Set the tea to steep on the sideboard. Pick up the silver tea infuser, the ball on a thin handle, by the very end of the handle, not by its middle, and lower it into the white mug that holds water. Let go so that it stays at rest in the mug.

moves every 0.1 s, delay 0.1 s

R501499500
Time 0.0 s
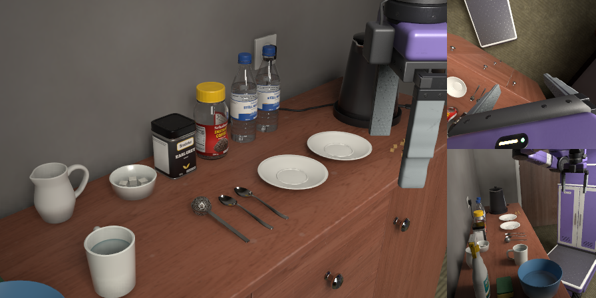C527 R549567381500600500500500400110e545508465

R499500503
R497501507500501500500
R492504514500503500500
R487507522500504500494
R482512531500506501500
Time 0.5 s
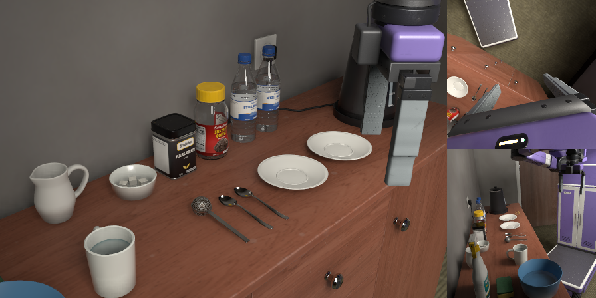C527 R546569385500600500497500400110e546509468

R478516537500509501482
R476519540500511501500
R476522541501513501481
R476524541501514501500
R477526539501515501480
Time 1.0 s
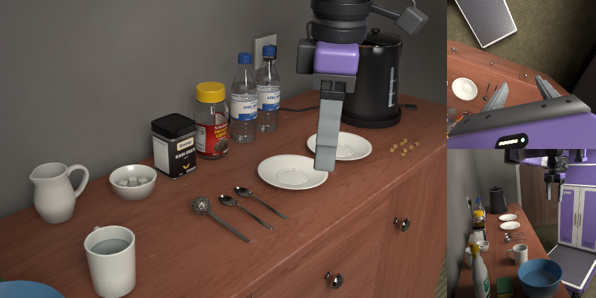C527 R533580406499600501477500403070e551516487

R477527538501516501500
R478529537501516502487
R479531535500516502500
R480533533500516502497
R481536532501515501500
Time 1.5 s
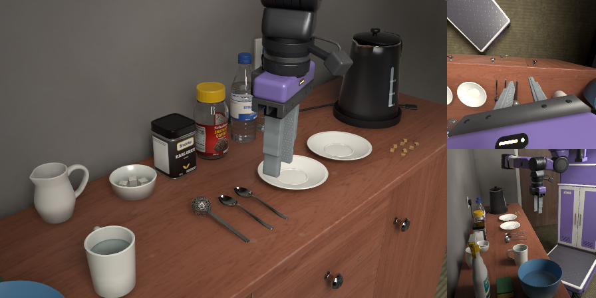C527 R521597426498600502449500414034e558526501

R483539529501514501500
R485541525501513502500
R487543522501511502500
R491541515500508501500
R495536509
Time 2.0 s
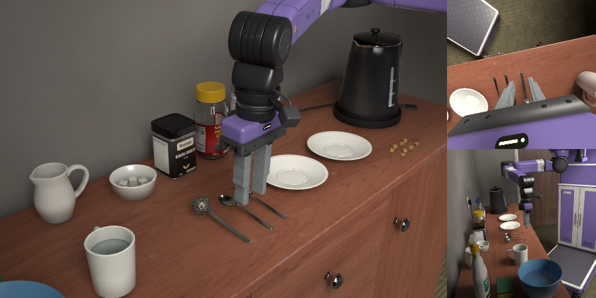C527 R512622441497600504429500430034e562541508

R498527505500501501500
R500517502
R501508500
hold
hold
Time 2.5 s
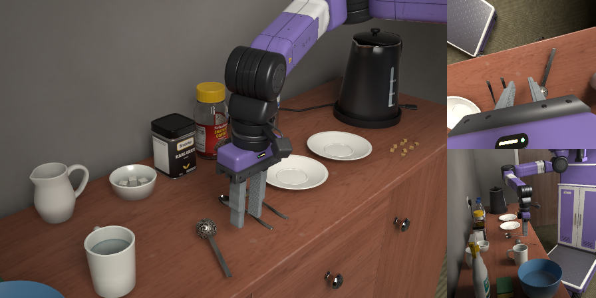C527 R512631443496600504428500430034e563546508

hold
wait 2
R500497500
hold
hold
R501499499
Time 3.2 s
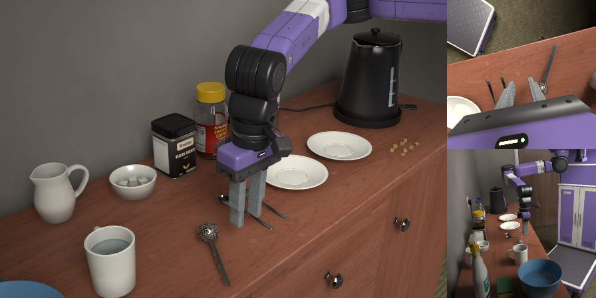C527 R511631443496600504428500430034e563545508

R500499495
R498499490500501500500
R495500482500503500500
R493500475500505500500
R492501471500509500500
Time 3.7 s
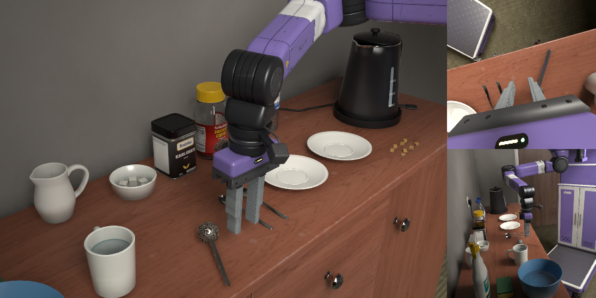C527 R510631437497600504426500433034e560546504

R492502471500514500500
R493502473500516500500e486510477
R494502476500516500497
R495504480500517500500
R495505482500516501494
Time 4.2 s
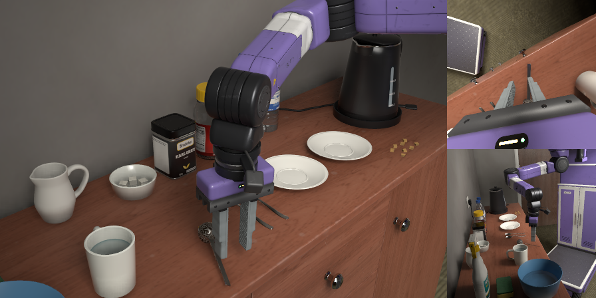C527 R505633422498600505411501455034e551550492

R495507483500513501500
R496510484500510500500
R497513488500506500500
R498513492
R500510497
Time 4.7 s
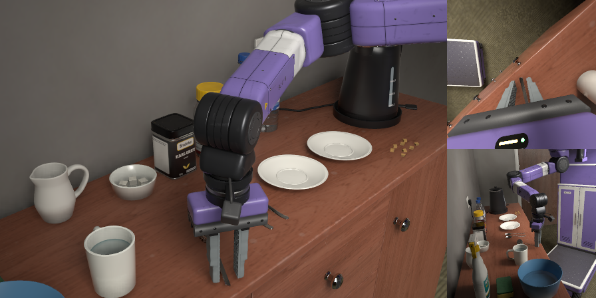C527 R503640414499600505404501473028e547555482

R501506499
R501502500
R500500500
R500500500500500500472
hold
hold
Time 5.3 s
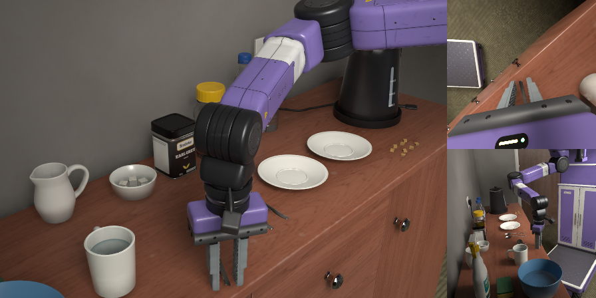C527 R503642414499600505404500473028e547556481

hold
hold
hold
hold
hold
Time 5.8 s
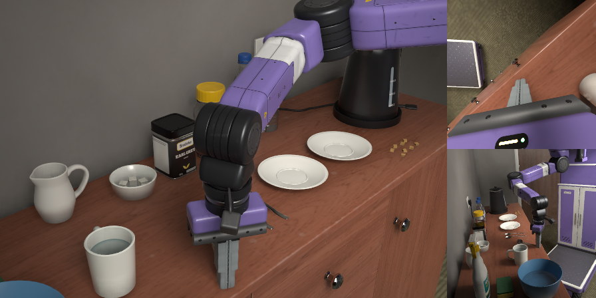C527 R503642414499600505404500473001e547556481

R501495500
R500489500499500500500
R498478498496502500500
R496469497492503500500
R491462496488504500500
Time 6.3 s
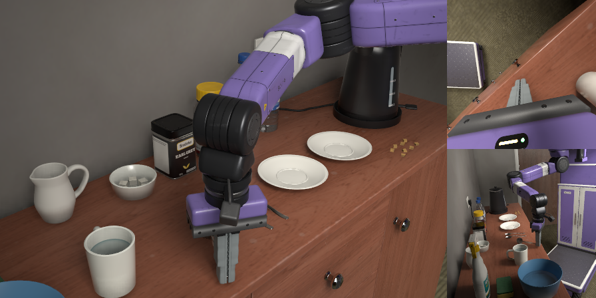C527 R502637413499600502403500474001e547554483

R488458494485506500500
R486458493484506500500
R485461493483506500500
R484465493483506499500
R483467493483506499500
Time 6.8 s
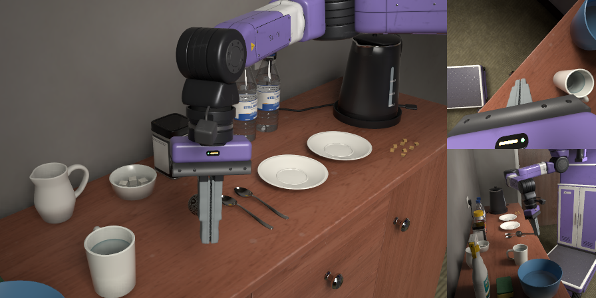C527 R495614410498596472401494486001e553551493

R481470494483507500500e507512508
R480472495483507500500
R480474495483506500500
R479476495483506500500
R478478495483507500500
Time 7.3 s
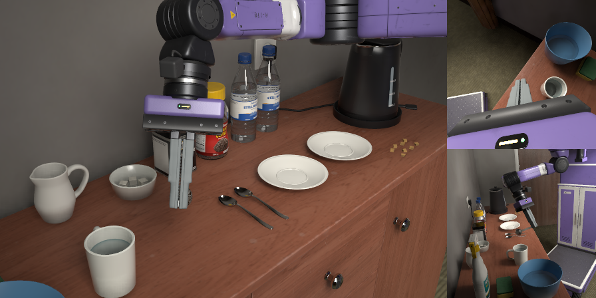C527 R484599407493582444400492501001e555557496

R477480495483507500500
R476482495483506500500
R475484495483506500500
R473486494483507500500
R471488493484507500500
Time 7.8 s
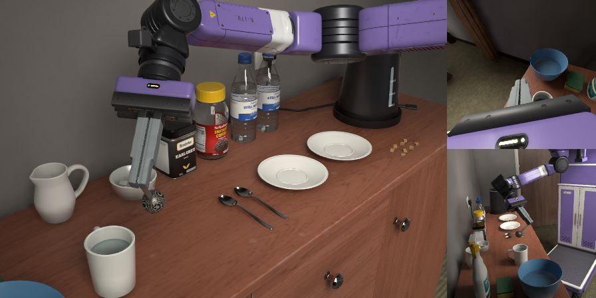C527 R471590404486563423401495514001e556564493

R471491492486506500500
R474494491489505501500
R481497492492503501500
R488498495495502500500
R495499498
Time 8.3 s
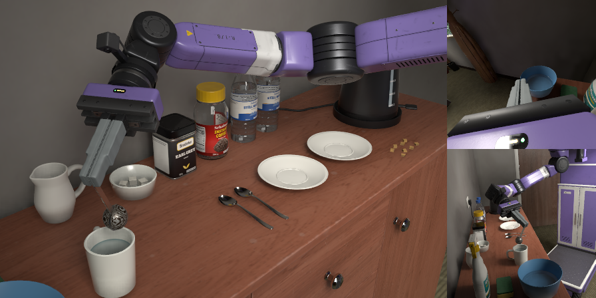C527 R456586400479542412403500524001e552569483

hold
hold
R501503500
R501508500
R501517500
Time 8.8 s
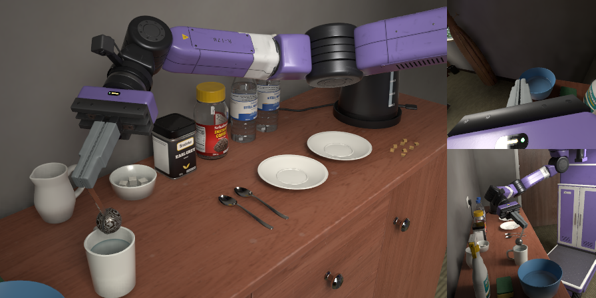C527 R455587400478541412403500524001e552570483

R501524500
R501527501
R501527501501499500500
R500524501
R501520500
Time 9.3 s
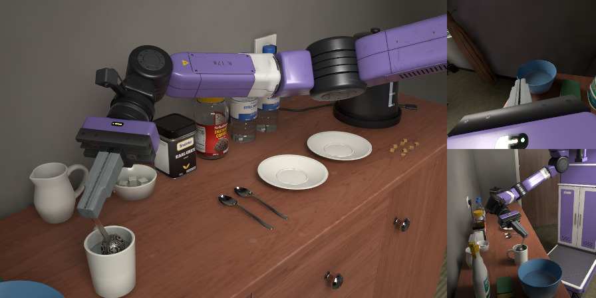C527 R455601400479542412403500524001e553575480

R501516500
R500512500
R501508500
R501506500
hold
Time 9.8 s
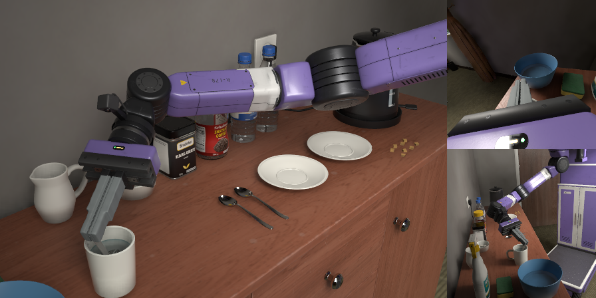C527 R455609400479542412403500523001e553579478

hold
hold
hold
R501498500500500500540
R501498500500500500540
R501499500500500500540
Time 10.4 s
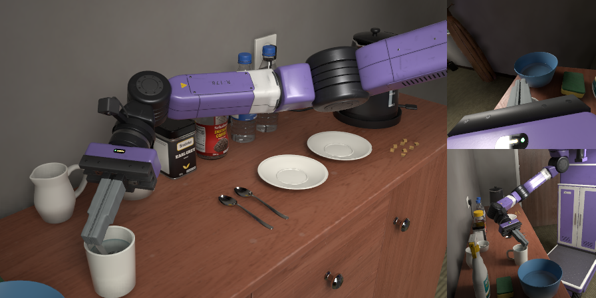C527 R455610400479542412403500523001e553579477

R500499500500500500537
hold
R501498500
R501498501
R502496504
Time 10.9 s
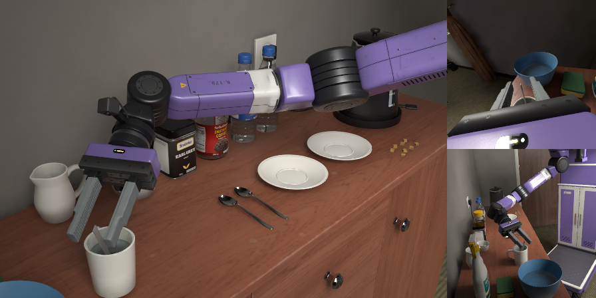C527 R455611400479542412403500523044e553579477

R503492509
R504483515
R505473518
R505461518
R505453514
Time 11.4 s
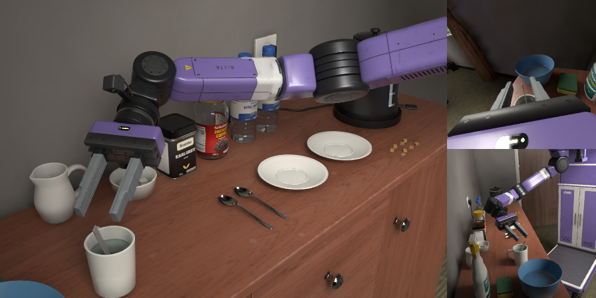C527 R457602407479542412403500524044e555577483

R504455509
R502462506
R501473503
R501483502
R501492501
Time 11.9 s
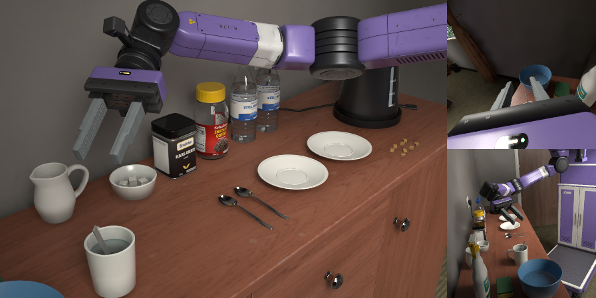C527 R458583411479542412403500524044e555568489

R501496500
hold
hold
hold
hold
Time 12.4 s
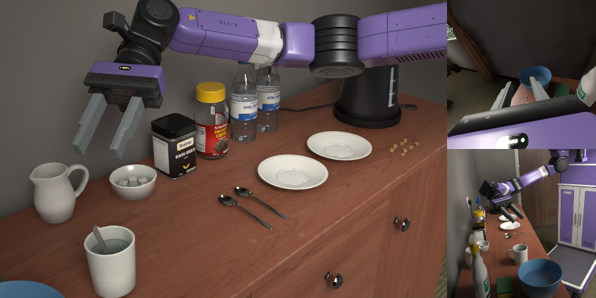C527 R458581411479542412403500523044e555567490

R501499500
hold
hold
hold
hold
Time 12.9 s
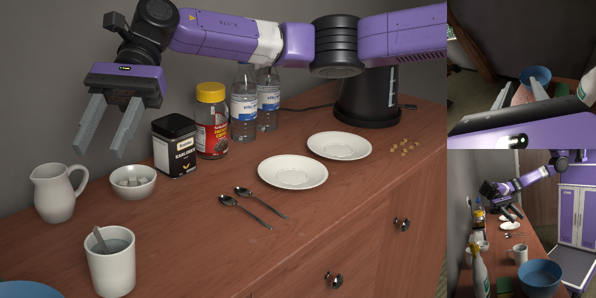C527 R458582411479542412403500523044e555567490

done
